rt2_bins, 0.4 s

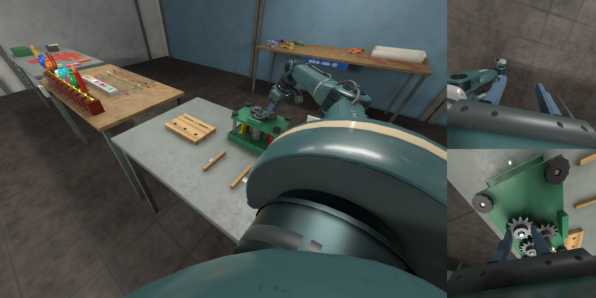R 352 -766 985, 29 -4 -96, 15 99 1, 39. L 299 381 1149, 0 1 -100, 100 2 0, 60. Base. Head -52 41. Camera 82 -66 1381, 47 -59 -66, -78 -62 0

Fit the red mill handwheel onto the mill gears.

0 122 133 164 128 128 147 156 128 128 128 128 128 128 115 128 128 128 128 128
